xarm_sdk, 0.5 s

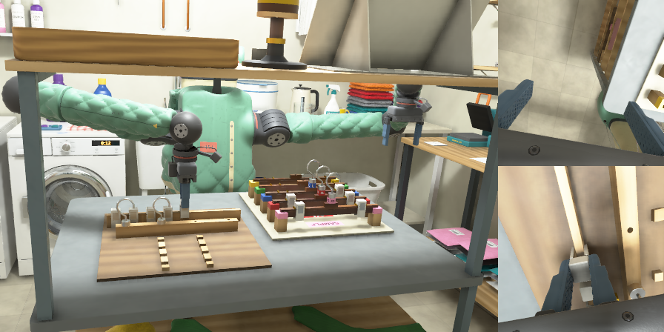R 663 -197 73, 0 0 -100, 100 1 0, 20. L 516 565 208, 0 0 -100, 0 -100 0, 110. Base. Camera 1830 -345 500, -93 26 -26, 26 97 5
right.set_servo_cartesian([663.1, -196.9, 72.8, -179.7, 0.1, 90.8])
right.set_gripper_position(154)
left.set_servo_cartesian([516.0, 564.6, 207.9, -180.0, 0.1, 0.0])
left.set_gripper_position(850)
base.move(0.0, 0.0, 0.0)

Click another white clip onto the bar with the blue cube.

right.set_servo_cartesian([652.6, -129.1, 116.6, -179.8, 0.1, 90.8])
right.set_gripper_position(0)
left.set_servo_cartesian([515.9, 565.2, 207.6, -180.0, 0.1, 0.0])
